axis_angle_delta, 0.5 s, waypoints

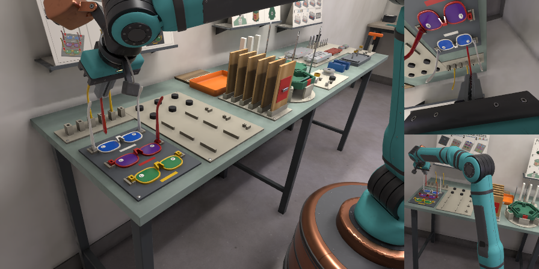R 898 85 930, 46 -41 -79, 66 75 -1, 4. Camera 668 658 1173, 0 -86 -51, -100 -4 6

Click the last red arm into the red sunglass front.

position: -2.8 5.9 -1.6; rotation: 0.38 -0.50 0.77 0.6; gripper: 0.0
